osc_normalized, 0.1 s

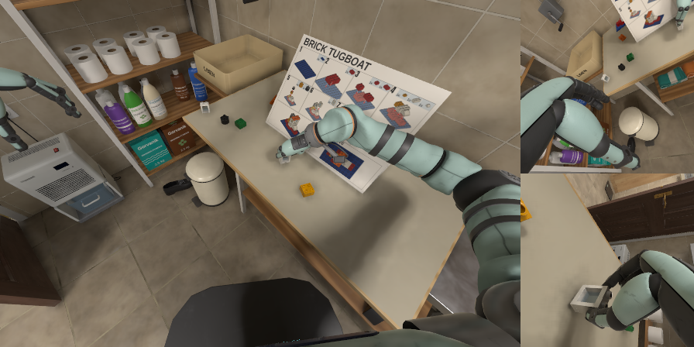R 511 -131 940, 47 9 -88, -17 99 1, 16, tips 13 17 104, 13 56 105, 5 37 53. L 398 304 1184, 0 0 -100, -87 49 0, 74, tips 12 4 105, 18 -83 106, 3 -82 105. Base. Camera 114 -8 1400, 59 -7 -81, -11 -99 1

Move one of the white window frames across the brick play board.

[-0.002, 0.001, -0.020, 0.000, 0.000, 0.000, 0.96, 0.000, 0.000, 0.000, 0.000, 0.000, 0.000, 0.000, 0.000, 0.000, 0.000, 0.000, 0.000, 0.000, 0.000, 0.000, -0.85, 0.000, 0.000, 0.000, 0.000, 0.000, 0.000, 0.000, 0.000, 0.000, 0.000, 0.000, 0.000]
